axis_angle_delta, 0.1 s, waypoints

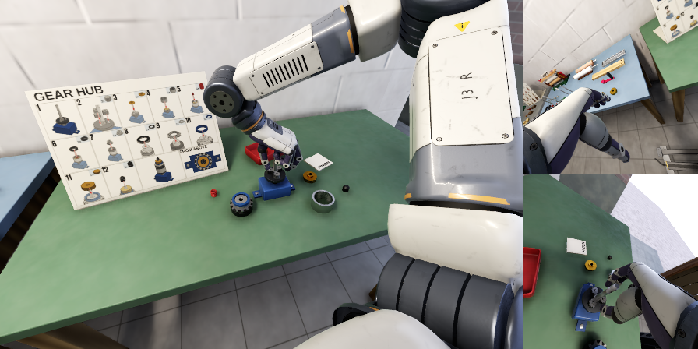R 441 -328 960, 5 -4 -100, -56 -83 1, 35, tips 15 22 125, 24 72 125, 7 72 125, -10 42 64, -22 39 58. L 376 499 1090, 0 0 -100, -100 0 0, 96, tips 15 12 123, 21 -106 124, 4 -106 125, -13 -107 122, -28 -104 102. Base. Head -36 41. Camera 119 -49 1293, 62 -44 -65, -58 -81 0

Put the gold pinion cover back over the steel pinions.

right position: 0.0 -0.2 7.2; rotation: 0.62 -0.06 0.78 0.6; gripper: 5.4; thumb: 0.0 -1.0 0.0; index: 0.0 0.9 0.0; middle: 0.0 0.9 0.0; ring: 0.0 0.0 0.1; little: 0.0 0.0 0.1
left position: 0.0 0.0 0.0
base: 0.0 0.0 0.0
head: 0.4 0.0
